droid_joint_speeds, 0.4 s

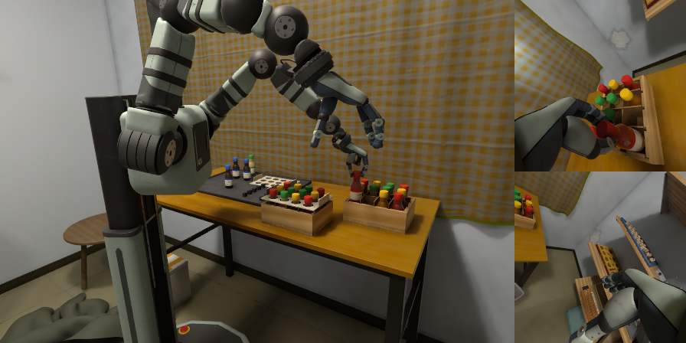R joints 166 -15 -45 111 -47 -25 0, 470 -307 379, 0 0 -100, 100 0 0, 81, tips 13 -10 103, 18 89 104, 3 90 105, -11 90 102. L joints 136 -11 -9 95 -4 -5 22, 611 213 171, 1 -2 -100, -97 -25 0, 20, tips 12 -21 104, 20 -55 105, 5 -54 105, -8 -36 47. Torso joints 676. Base. Camera 377 -825 472, -11 96 -27, 99 10 -4

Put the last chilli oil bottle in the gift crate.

[0.00, 0.00, 0.00, -0.01, 0.00, 0.00, 0.00, 0.00, 0.000, 0.000, 0.000, 0.000, 0.000, 0.000, 0.000, 0.000, 0.000, 0.000, 0.000, 0.000, -0.09, 0.00, 0.01, -0.01, 0.02, 0.07, 0.01, 0.93, 0.000, 0.000, 0.000, 0.000, 0.000, 0.000, 0.000, 0.000, 0.000, 0.000, 0.000, 0.000, 0.000, 0.000, 0.000, 0.000]
